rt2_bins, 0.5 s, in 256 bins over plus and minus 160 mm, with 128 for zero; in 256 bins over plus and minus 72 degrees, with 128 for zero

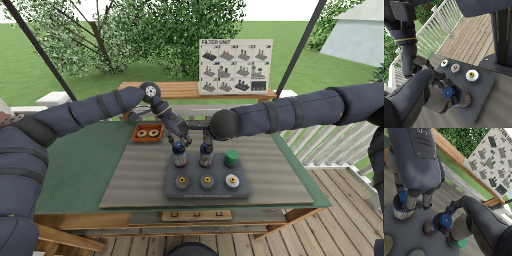R 473 -41 1017, 0 1 -100, 100 4 0, 26, tips 13 26 124, 23 67 126, 9 67 125, -10 42 56, -22 41 51. L 464 77 1016, 0 0 -100, 42 91 0, 23, tips 19 -27 124, 25 -64 125, 0 -65 125, -10 -42 57, -22 -42 51. Base. Head 3 42. Camera 133 5 1410, 74 4 -67, 5 -100 0

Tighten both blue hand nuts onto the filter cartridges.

0 128 128 129 128 128 82 226 128 126 130 128 131 129 128 130 130 127 130 127 128 128 128 128 128 129 127 128 82 229 127 130 130 128 126 129 128 125 130 128 127 127 128 128 128 128 128 128 128 128
